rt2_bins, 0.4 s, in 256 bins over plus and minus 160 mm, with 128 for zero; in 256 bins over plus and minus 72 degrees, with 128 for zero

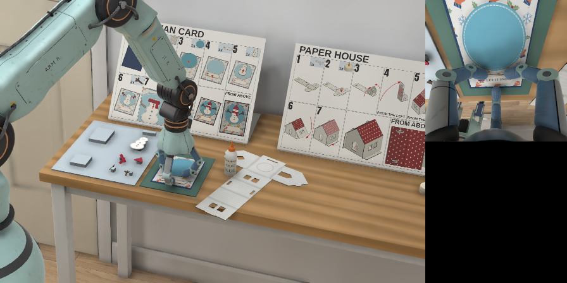R 504 -67 9, 0 -1 -100, -21 -98 0, 34, tips 0 -24 132, 22 11 133, -22 13 133. Base. Camera -719 -980 1014, 72 47 -50, 57 -82 5

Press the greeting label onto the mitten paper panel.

0 128 128 130 128 128 128 195 128 128 128 128 128 128 128 128 128 128 128 128
